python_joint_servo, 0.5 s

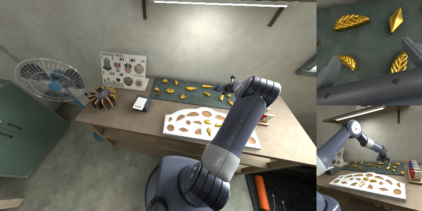R joints 23 62 56 44 34 114, 749 -202 88, 65 14 -75, 21 -98 0, 110. Torso joints 538. Base. Camera 15 167 707, 60 12 -79, 19 -98 0
arm.servo_j([0.406, 1.087, 0.974, 0.767, 0.591, 1.982])
arm.gripper.move(0.110)
torso.move(0.538)
base.move(0.000, 0.000, 0.000)

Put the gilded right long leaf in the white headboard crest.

arm.servo_j([0.264, 1.346, 0.482, 0.484, 0.696, 2.406])
